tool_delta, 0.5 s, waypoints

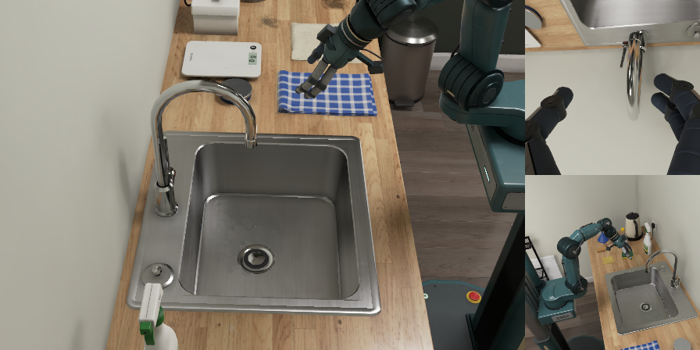R 100 736 1017, -50 83 25, -20 17 -97, 70, tips 0 -42 122, 10 42 123, -10 42 123. Camera 2031, 1 70 71, 100 -2 0

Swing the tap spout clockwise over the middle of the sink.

R503499496500500500501t500500500i500500500
